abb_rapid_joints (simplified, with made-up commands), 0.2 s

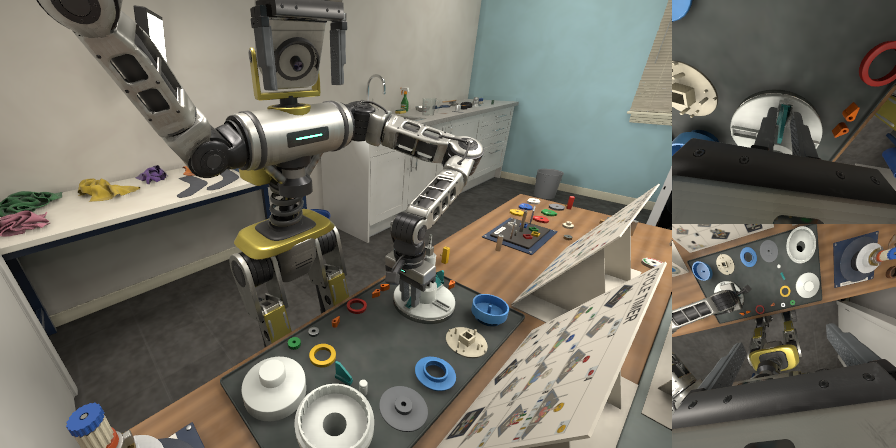R joints 160 31 -115 92 -32 106 -124, 310 -142 560, 0 0 -100, 0 -100 0, 110. L joints 75 27 -107 106 -111 80 -6, 357 98 51, 0 14 -99, -100 1 0, 20. Torso joints 457. Base. Camera 728 -448 578, -69 58 -44, 66 75 -3
T_ROB_R: MoveAbsJ [160.0,31.4,-114.7,92.4,-32.3,105.6,-124.2], v10, fine, tool0;
T_ROB_R: g_MoveTo 110.0;
T_ROB_L: MoveAbsJ [74.7,26.6,-106.5,106.0,-111.1,80.0,-5.7], v10, fine, tool0;
T_ROB_L: g_MoveTo 19.8;
Set_torso [456.8];
Set_base [0.0,0.0,0.0];

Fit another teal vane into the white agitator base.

T_ROB_L: MoveAbsJ [77.4,27.6,-104.6,108.9,-108.3,82.6,-5.2], v150, fine, tool0;
T_ROB_L: g_MoveTo 29.8;
Set_base [-0.2,0.0,0.0];
